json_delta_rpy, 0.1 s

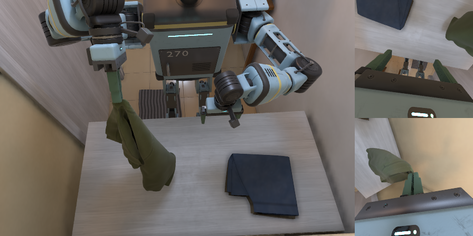R 511 -199 696, 62 0 -78, 78 1 62, 3. L 423 89 376, 0 0 -100, 0 -100 0, 110. Base. Camera 814 -56 1153, -46 -1 -89, 4 100 -3

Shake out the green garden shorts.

{"right": {"grip": 0.04}}
